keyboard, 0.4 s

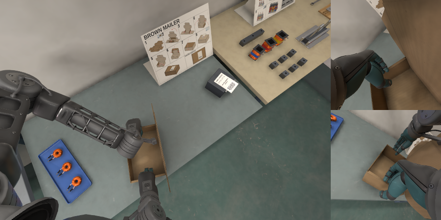R -80 767 -37, 1 100 -6, -21 6 98, 32, tips 15 21 124, 21 67 124, 4 70 124, -12 73 122. L -125 768 188, 2 100 -6, 21 -6 -98, 25, tips 15 -25 125, 20 -64 125, 4 -66 124, -12 -70 122. Base. Head 26 69. Camera 1644, 0 93 36, 100 0 0

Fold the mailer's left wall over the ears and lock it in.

R> r9 z10 index 1 5 1 middle 1 1 1 L> r9 w1 z10 index 0 -4 0 middle 1 -3 1
